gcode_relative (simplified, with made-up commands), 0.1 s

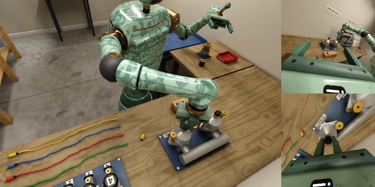R 576 -268 176, 0 2 -100, 82 57 1, 25. L 379 327 333, 63 -78 -7, -76 -63 16, 110. Base. Camera 656 -627 701, -47 49 -74, 70 71 3

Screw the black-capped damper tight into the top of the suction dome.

T1 G91 G1 X-0.5 Y-0.6 Z-0.5 A-0.1 B0.1 C-12.7 S23.2
